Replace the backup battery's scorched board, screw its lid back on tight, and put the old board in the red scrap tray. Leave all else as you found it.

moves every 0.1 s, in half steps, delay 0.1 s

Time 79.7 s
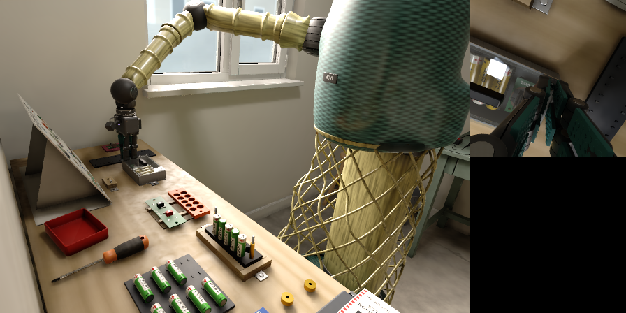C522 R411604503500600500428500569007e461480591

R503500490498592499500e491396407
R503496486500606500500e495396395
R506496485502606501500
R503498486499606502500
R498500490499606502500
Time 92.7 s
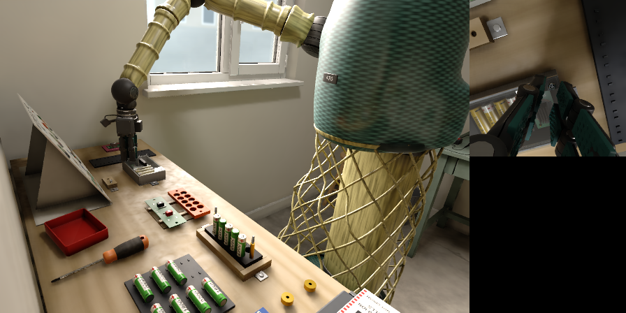C522 R413604500500600500503500600018e460460571

R496500486500606500500e501474446
R494498486500610500500
R492496489500612500500
R490498493500614500500
R487500495498616499500
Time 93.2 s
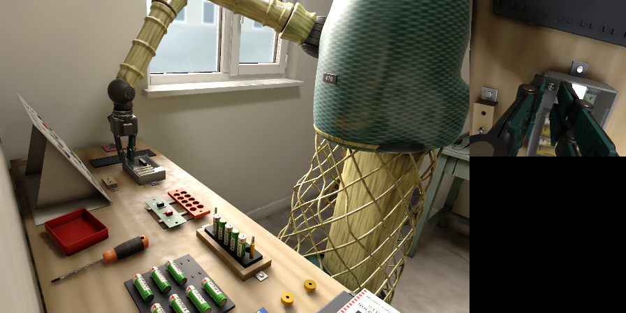C522 R411603498500600500588500548018e461452556

R486500497498616499500
R487498502500616500500e509482441
R488498505500618500500e509484441
R487498507500618500500e510486442
R491500509500616500500e511488440
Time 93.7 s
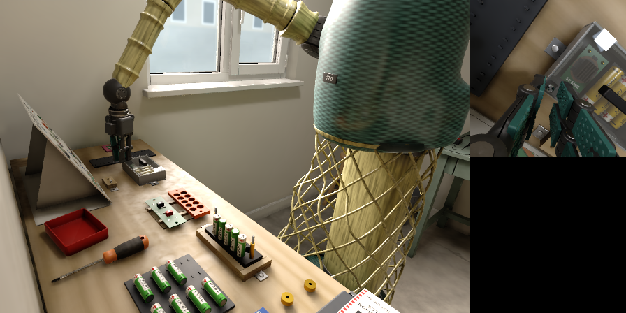C522 R407604498500600500581500441017e463447539

R494500511500616500500e512488443
R496498512500616500500
R500498513500616500500
R503500515500618500500
R506500514500618500500
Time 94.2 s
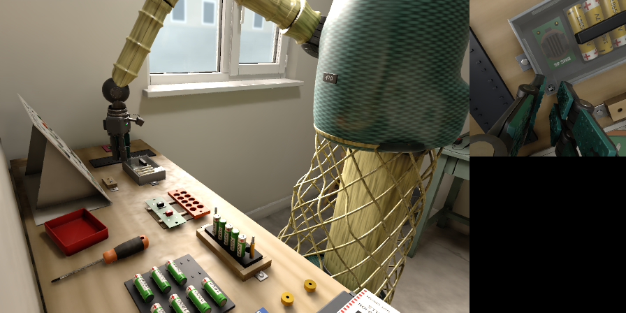C522 R405603501500600500482500402017e466444524

R508502511500616500500
R511502508500616500500
R512500507500616500500
R514500503500616500500
R515500501500618500500
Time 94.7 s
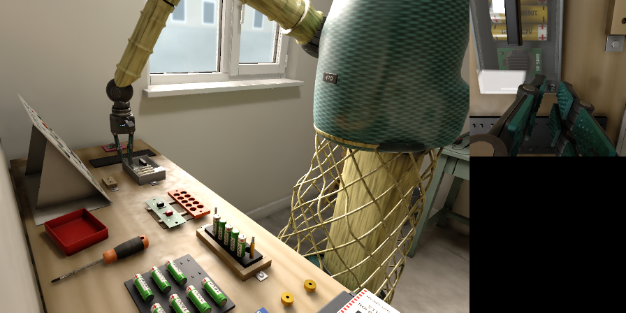C522 R407604504500600500404500473018e471444507

R514500499500606500500
R508500498500562500500
hold
hold
hold
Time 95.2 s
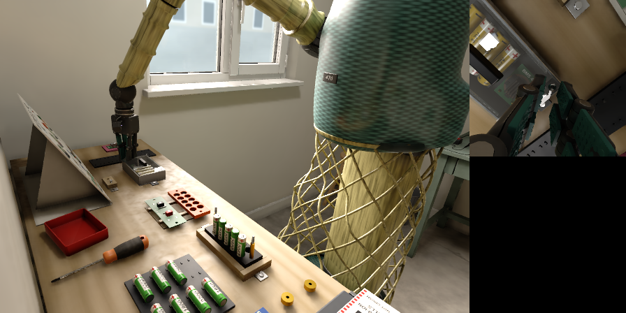C522 R410604504500600500406500534018e476446495

hold
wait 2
R500502500
hold
hold
R494502499500450500482
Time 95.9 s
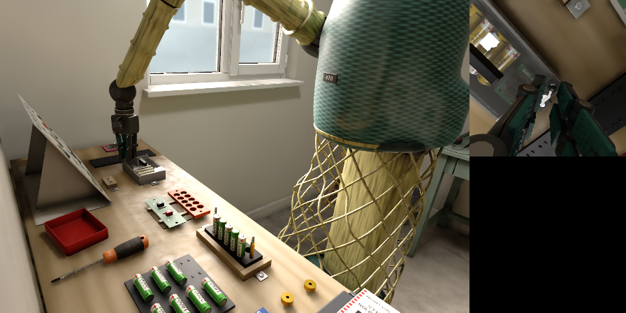C522 R410604504500600500406500534017e476446495

R488502501500400500500e478490563
R486500501500384500500e475490573
R488500496500382500500
R489500494500382500500
R491500491500382500500
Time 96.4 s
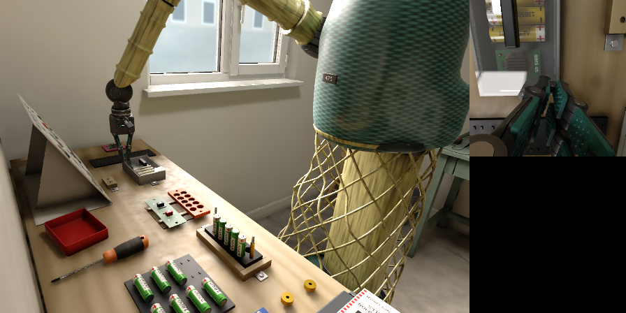C522 R407604504500600500411500455008e471444508

R493500487500382500500
R496500486499382502500
R499500486498382499500
R501500485498384499500
R505500487498384499500
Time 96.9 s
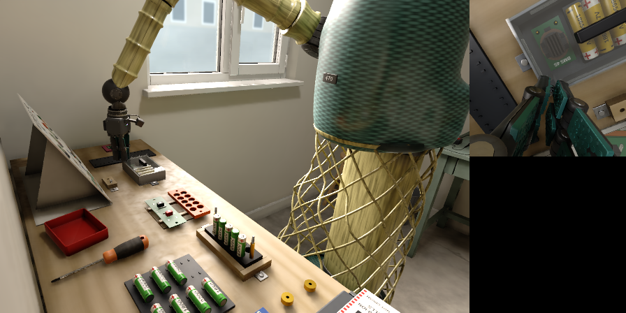C522 R405604501500600501503501400008e466445523

R508500486500384500500e486510565
R511500488500384500500
R512500490498384499500
R513500493499384497500
R515500497499384497500
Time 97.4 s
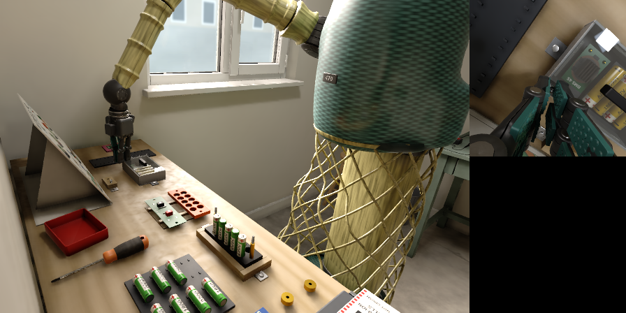C522 R407604498499600501592501460008e463448539

R516500500499382497500
R515500501501382498500
R513500505500386500500e494528571
R512498507501390498500
R510498507501390498500
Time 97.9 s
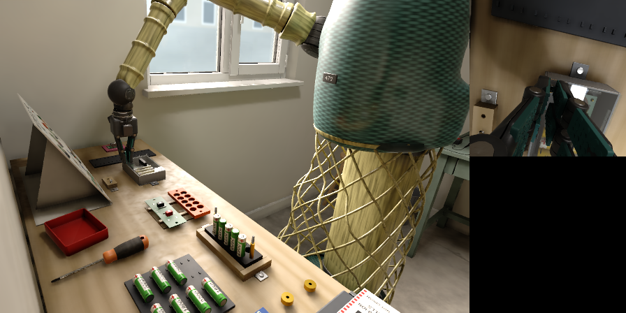C522 R411604498499600500576500565008e460453557

R509498509501392498500
R506498510501396498500e499530554
R503498511501398498500e500530552
R501498512503398499500e501530546
R500500509502398501500e501546557
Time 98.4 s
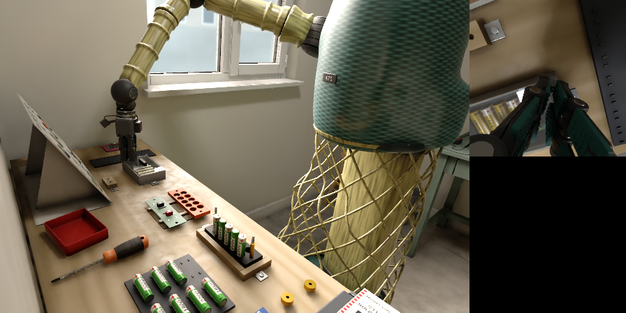C522 R412604501500600500485500599008e460461572

R498500508502408501500e504566574
R499498506501446498500e502552551
R501498503501482498500
R503500499500498500500
hold
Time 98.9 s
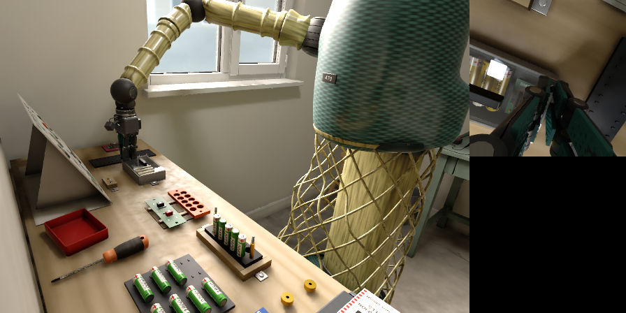C522 R411604503500600500429500570008e460472584

hold
R507500495500544500510e497452451
R508498489498588499509e496430423
R508498486500602500500
R505498487500602500500
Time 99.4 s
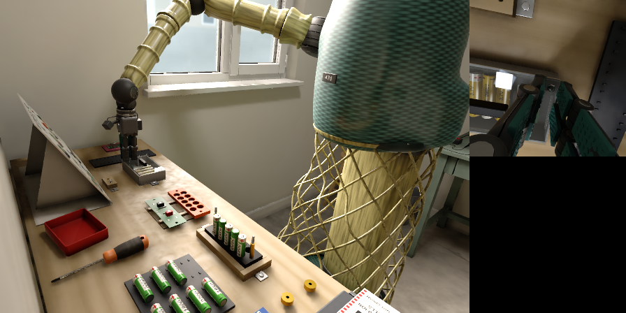C522 R412604502500600499455500589017e460464576

R499498488498604499500
R497498489498606499500
R496498486500606500500e502472449
R496498486500608500500e501476446
R492498489500612500500e503476443
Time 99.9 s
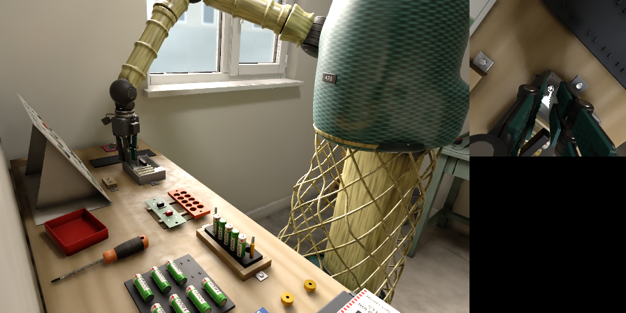C522 R412604499500600500551500586017e460456562

R488498493500614500500
R487500495498616499500
R486498497497618501500
R488498501500618500500
R489498503500616500500
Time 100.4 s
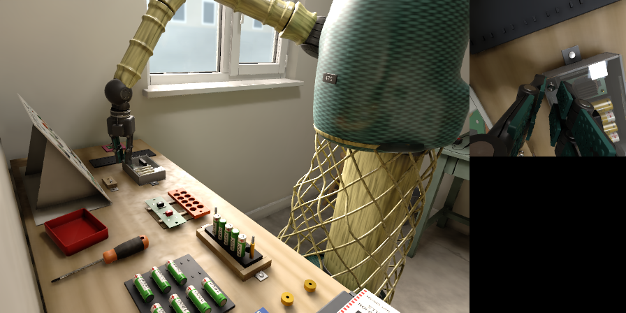C522 R408604497500600499600500494017e462449546

R487500507500616500500
R490500510500616500500
R493500512500616500500
R496498512500616500500e511492449
R500498513500618500500
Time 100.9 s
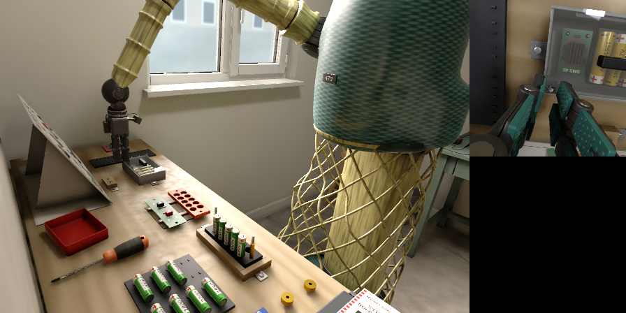C522 R405604499500600500538500407017e465446529

R503500515500618500500
R507500513500616500500
R508500511500616500500
R511500508500616500500
R514502508500616500500
